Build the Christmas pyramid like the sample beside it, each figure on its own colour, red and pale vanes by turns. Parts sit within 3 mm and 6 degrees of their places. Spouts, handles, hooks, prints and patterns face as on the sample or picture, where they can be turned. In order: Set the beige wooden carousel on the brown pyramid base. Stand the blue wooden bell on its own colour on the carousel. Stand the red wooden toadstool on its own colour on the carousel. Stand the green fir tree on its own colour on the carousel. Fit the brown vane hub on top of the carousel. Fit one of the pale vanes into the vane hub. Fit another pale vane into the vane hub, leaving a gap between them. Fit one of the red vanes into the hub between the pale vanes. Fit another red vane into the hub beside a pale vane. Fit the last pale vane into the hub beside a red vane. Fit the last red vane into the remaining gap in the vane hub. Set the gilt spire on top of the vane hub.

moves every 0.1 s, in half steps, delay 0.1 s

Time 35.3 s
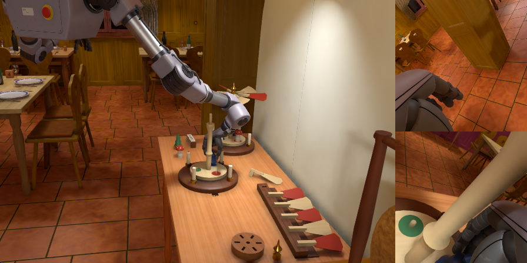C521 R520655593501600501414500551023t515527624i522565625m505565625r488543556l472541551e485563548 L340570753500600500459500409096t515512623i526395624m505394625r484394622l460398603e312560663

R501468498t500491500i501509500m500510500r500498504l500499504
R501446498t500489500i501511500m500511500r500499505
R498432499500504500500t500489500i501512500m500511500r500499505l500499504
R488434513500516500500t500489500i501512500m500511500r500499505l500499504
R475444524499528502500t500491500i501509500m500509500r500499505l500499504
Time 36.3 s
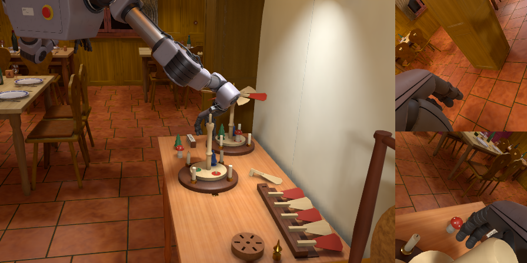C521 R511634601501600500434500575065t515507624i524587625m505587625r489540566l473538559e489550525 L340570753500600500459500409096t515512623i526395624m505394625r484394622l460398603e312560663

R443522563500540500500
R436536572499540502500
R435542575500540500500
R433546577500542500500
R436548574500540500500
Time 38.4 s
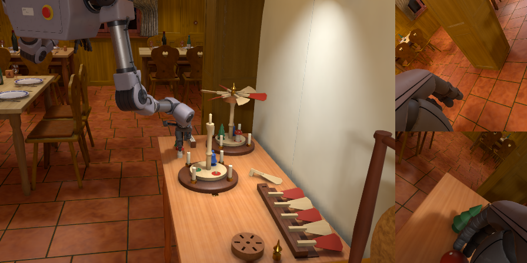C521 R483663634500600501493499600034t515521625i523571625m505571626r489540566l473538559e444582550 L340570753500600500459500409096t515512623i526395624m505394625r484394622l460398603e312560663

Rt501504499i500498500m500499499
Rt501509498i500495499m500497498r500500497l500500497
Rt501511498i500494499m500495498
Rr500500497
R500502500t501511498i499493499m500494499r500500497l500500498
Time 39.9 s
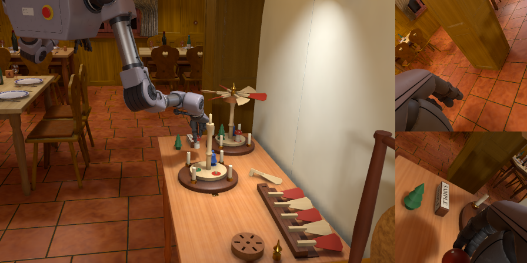C521 R505645622505600499524500597034t515521624i523571626m505570625r488542556l472539551e454576535 L340570753500600500459500409096t515512623i526395624m505394625r484394622l460398603e312560663

R586454453499536496500
R586456451501536496500
R586462445501538498500
R584470438498538499500
R578478430498536499500
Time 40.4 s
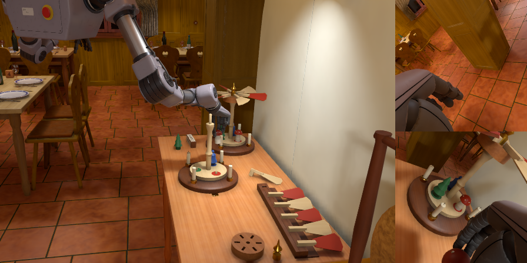C521 R527634609507600497554499584034t515521624i523571626m505570625r488542556l472539551e469565524 L340570753500600500459500409096t515512623i526395624m505394625r484394622l460398603e312560663

R572482420498532501500
R562484411496528501500
R555486405494526500500
R546492403494524500500
R538498401494524500500
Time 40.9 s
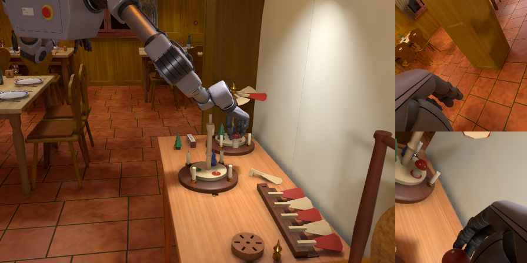C521 R544630586505600492574502567034t515521624i523570626m505570625r488542556l472539551e483546513 L340570753500600500459500409096t515512623i526395624m505394625r484394622l460398603e312560663

R513512408496522501500
R474534422498520499500
R439550452504516499500
R415552491512512501500
R411550515513510504500
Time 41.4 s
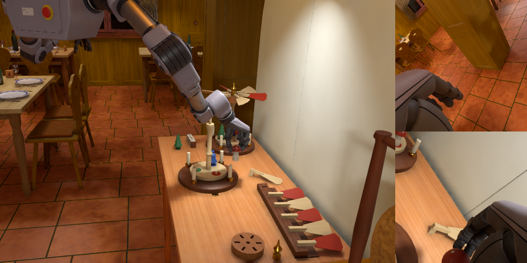C521 R539637568503600491585502553034t515521624i523570626m505570625r488542556l472539551e483538505 L340570753500600500459500409096t515512623i526395624m505394625r484394622l460398603e312560663

R417550523513508504500
R439546518512506503500
R469540508
R491526504
R499512502
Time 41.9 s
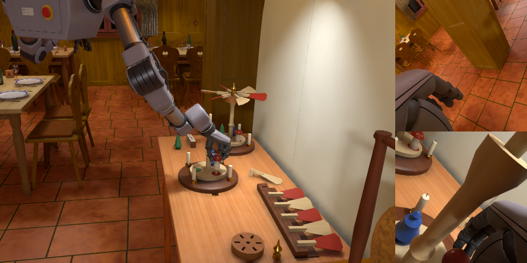C521 R523648572500600500587500549034t515521624i523570626m505570625r488542556l472539551e464554505 L340570753500600500459500409096t515512623i526395624m505394625r484394622l460398603e312560663

hold
hold
hold
R499504498
R499510498502502499500
R499514498
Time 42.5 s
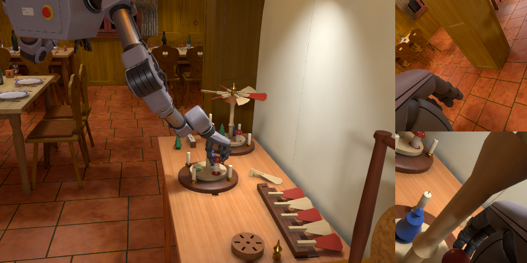C521 R523650572500600500587500549034t515521624i523570626m505570625r488542556l472539551e462555506 L340570753500600500459500409096t515512623i526395624m505394625r484394622l460398603e312560663

R501514498
R502514501
R500514500
R500510500
R500504500
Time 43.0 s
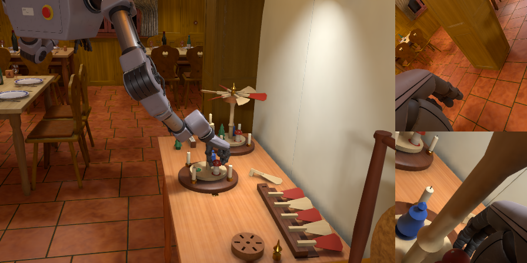C521 R523653572501600501588499548034t515521624i523570626m505570625r488542556l472539551e460558508 L340570753500600500459500409096t515512623i526395624m505394625r484394622l460398603e312560663

hold
hold
R500502500t500509499i500495499m500497500r500501500l500501500
Rt500503500i500498500m500499500r500501500
R500502500t500499500i500501500m500500499r500499500l500499500
Rm500501500r500499500l500499500
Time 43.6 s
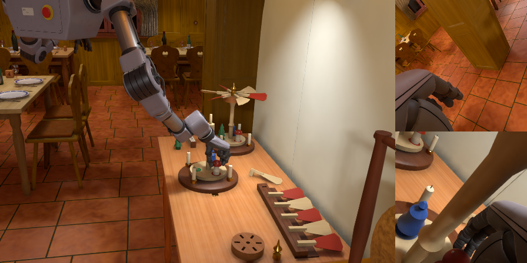C521 R523654572501600501588499548034t514521624i523571626m505570626r488543556l472540551e460559508 L340570753500600500459500409096t515512623i526395624m505394625r484394622l460398603e312560663

Rt500499500i500501500m500501500
R500500500i500501500m500501500
R500486500t500497500i500503500m500503500
R501470498t501493500i501507500m500507500r500499503l500499502
R507448498498496499500t501491500i501510500m500510500r500499505l500499504
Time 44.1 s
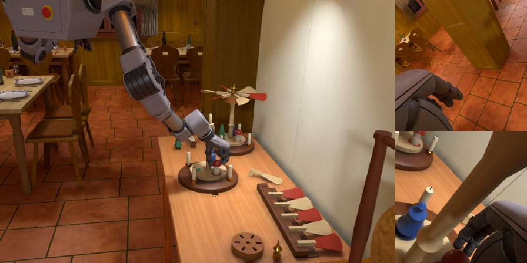C521 R523652572501600501588499548041t514518624i523574626m505573625r488542556l472539551e460558508 L340570753500600500459500409096t515512623i526395624m505394625r484394622l460398603e312560663

R517434499496492499500t500491500i501510500m500510500r500498506l500499505
R540440499488482497500t500495500r500499506l500499505
R559454498482472497500r500499505l500499504
R569462498480468497500l500500503
R571464499478466496500r500500502
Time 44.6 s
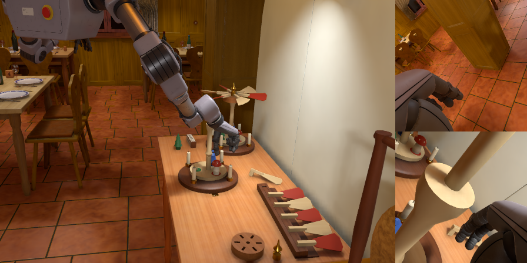C521 R532638571503600492579502561061t515509625i524585626m505585625r489540565l473537558e475544503 L340570753500600500459500409096t515512623i526395624m505394625r484394622l460398603e312560663

R565468506478466498500
R557472520479466500500
R540478544482468503500
R519486572484468506500
R485496591490472507500
